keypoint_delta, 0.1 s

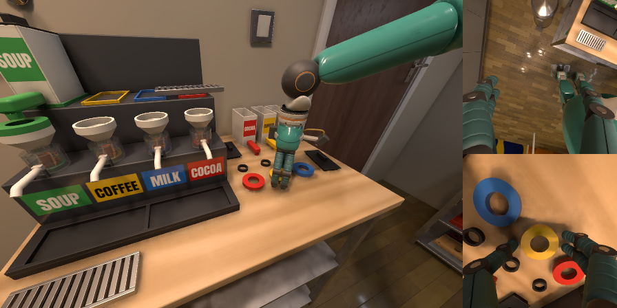R 136 268 337, -1 100 0, -34 0 -94, 69, tips 0 -44 145, 12 43 146, -12 43 146. L -364 -76 -174, 0 100 0, 79 0 61, 126, tips 0 75 145, 12 -74 147, -12 -74 147. Base. Head -38 31. Camera 286, 0 52 85, 100 0 0

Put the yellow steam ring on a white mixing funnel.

R500500500494499482507499517t500512500i500488500m500488500 L500500500 B500500500
